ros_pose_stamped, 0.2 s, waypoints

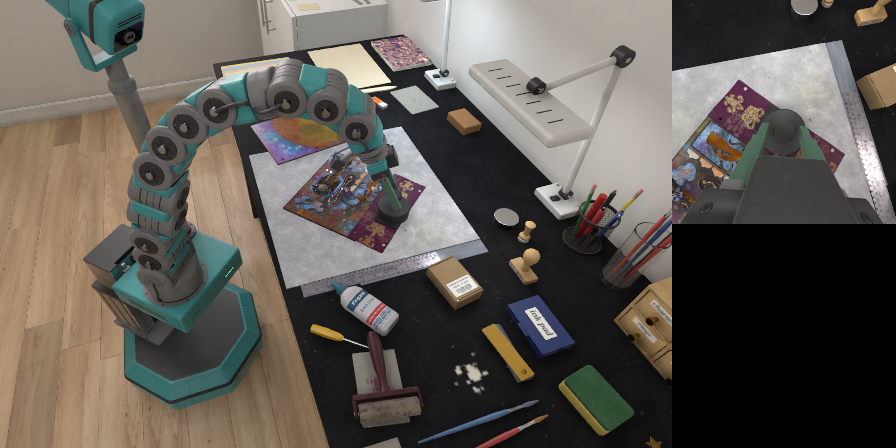R 592 265 822, 37 18 -91, 43 -90 0, 43. Camera 772 -427 1513, -29 60 -75, 90 44 1
pose: {position: {x: 0.5918, y: 0.2649, z: 0.8220}, orientation: {x: -0.953, y: -0.218, z: -0.207, w: 0.047}}
gripper: {position: 0.0428}

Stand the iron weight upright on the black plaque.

pose: {position: {x: 0.5918, y: 0.2652, z: 0.8209}, orientation: {x: -0.954, y: -0.218, z: -0.202, w: 0.045}}
gripper: {position: 0.0798}
